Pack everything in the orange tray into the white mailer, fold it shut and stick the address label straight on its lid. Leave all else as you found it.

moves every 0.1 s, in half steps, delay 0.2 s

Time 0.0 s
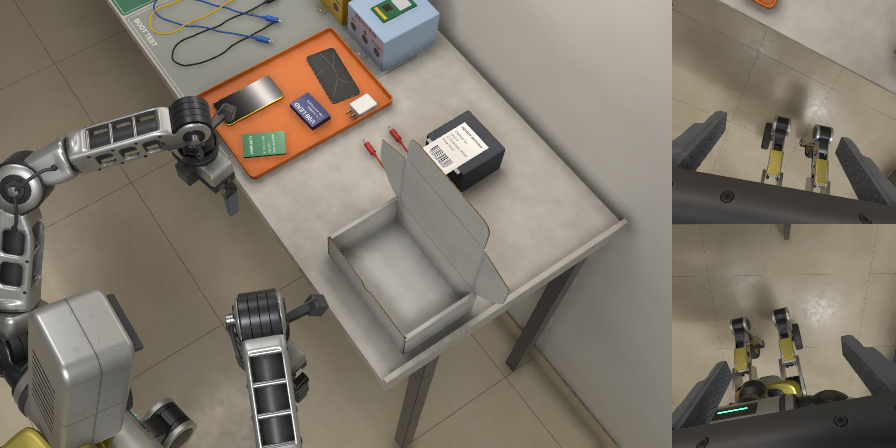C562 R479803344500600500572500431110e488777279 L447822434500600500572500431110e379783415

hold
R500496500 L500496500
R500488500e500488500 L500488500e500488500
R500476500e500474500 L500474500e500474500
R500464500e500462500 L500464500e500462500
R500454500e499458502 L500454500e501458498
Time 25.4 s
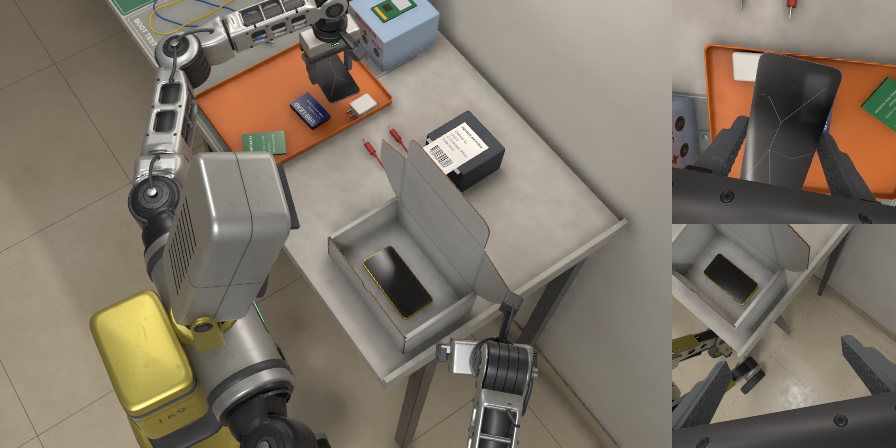C562 R559806353503591542600500492110e540786266 L500839508501600501411501455070e431794486

L496502388497496501497e481496499
L494500387500496500497e488500499
L494502387499496502497e500500500
L498502388497496501497
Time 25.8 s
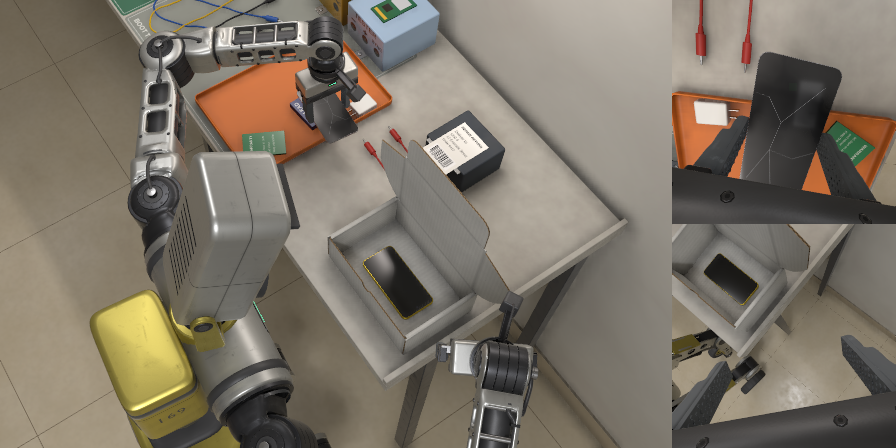C562 R559806353503591542600500492110e540786266 L498839484500600501412501452070e426794485

L504502387497498501497
L510502389498498499497
L525502391498496499497
L539502396e584490494
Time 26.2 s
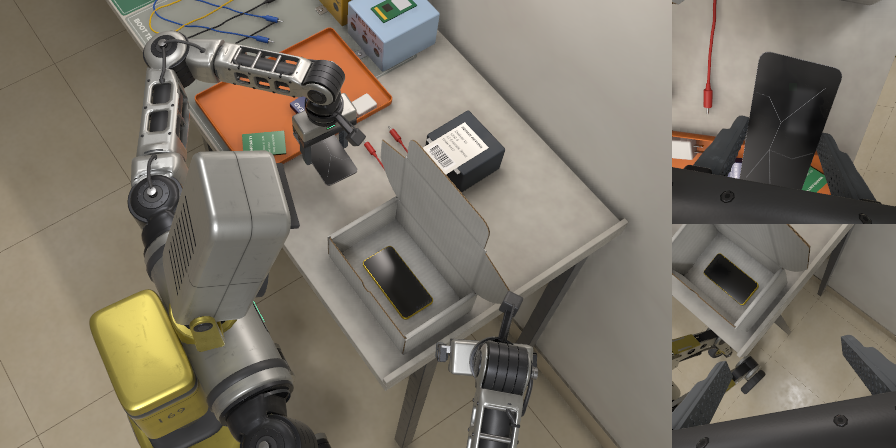C562 R559806353503591542600500492110e540786266 L498839463500600501413500451070e429793485

L553504403499498502500e601488486
L563504407500496500500e607492478
L568504410498496499497e606492468
L568504413498496499500
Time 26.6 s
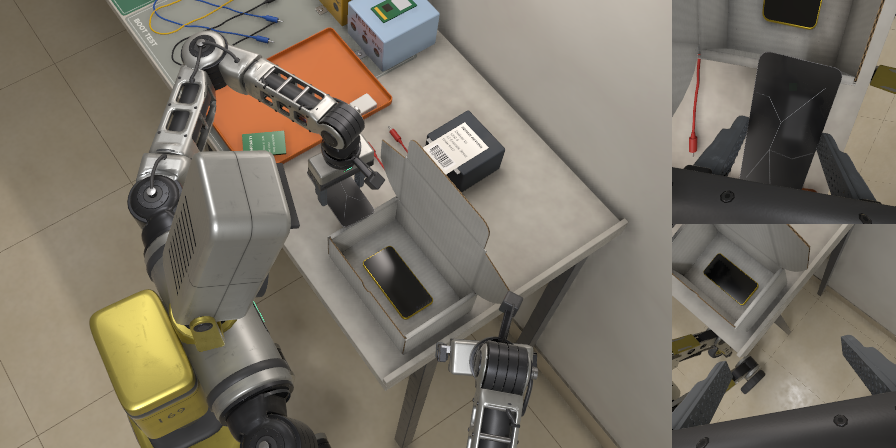C562 R559806353503591542600500492110e540785266 L507839441500600501414500449070e446792484

L570504414498498499497
L569504412500498500497
L569502412500496500497
L564502420499496497497
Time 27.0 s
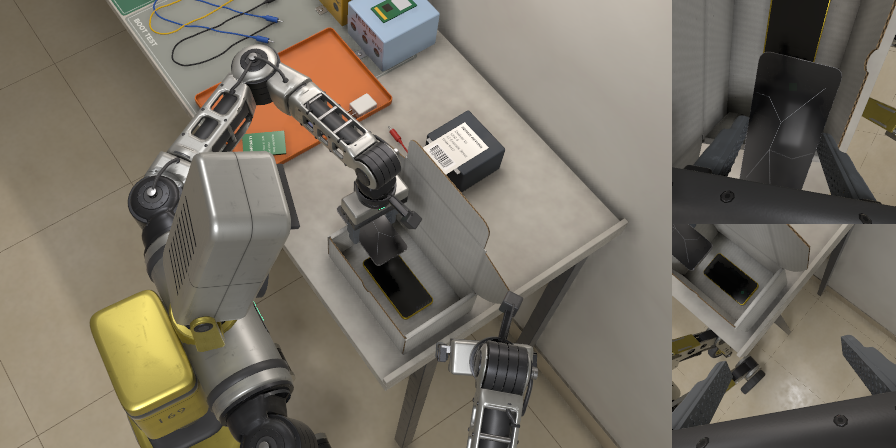C562 R559806353503591542600500492110e540786266 L522840422500600500415500447070e469791475

L541502450499498497497
L514500483498500499497
L500500500498500499497
L499500502498500499497
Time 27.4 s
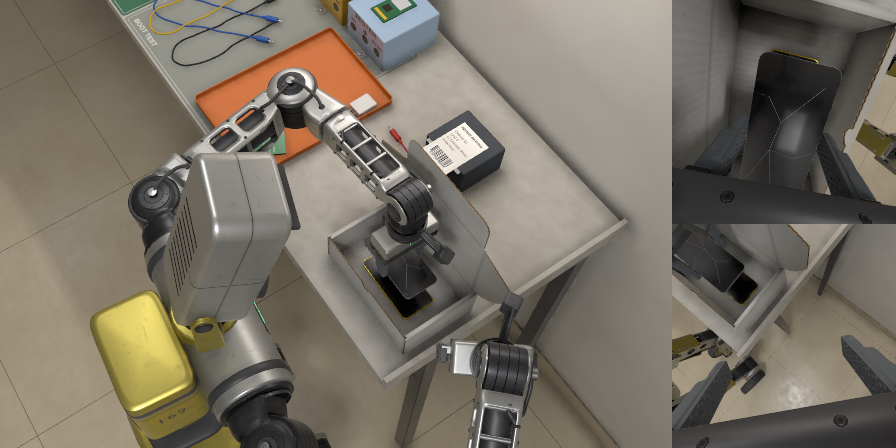C562 R559806353503591542600500492110e540786266 L532841408500600501417500445070e485791463

L501506503500500500497
L501534503500500500497e498508503
L501568503500500500497
L501584503500500500497
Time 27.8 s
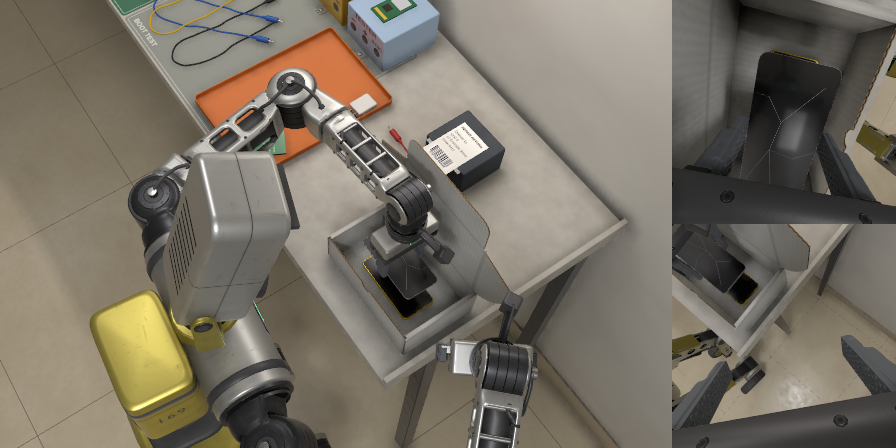C562 R559806353503591542600500492110e540786266 L533842408500600500417500445070e485791463

L501582503
L500562500500500500497
L500542500500500500512
L500520500
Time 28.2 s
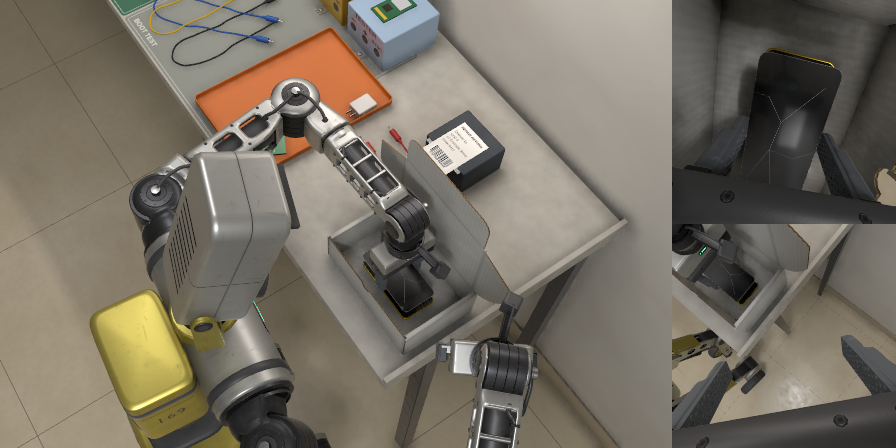C562 R559806353503591542600500492110e540786266 L532859409500600500417500445070e485798463

hold
L500500500
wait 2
L499452502500496500500
L496406507500492500500
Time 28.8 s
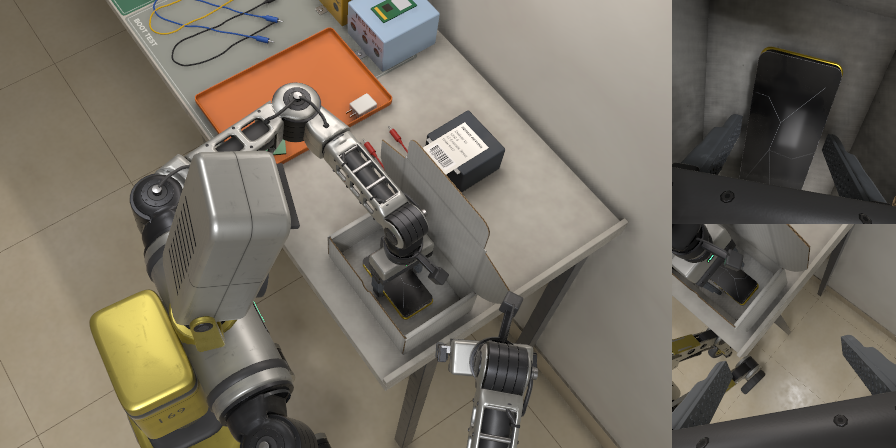C562 R559806353503591542600500492110e540786266 L533863409500600500417500445082e485801463

L480398523500486500500e474440524
L459416543500478500500e455452538
L440446564500472500500e435474550
L431476577500468500500e414490560
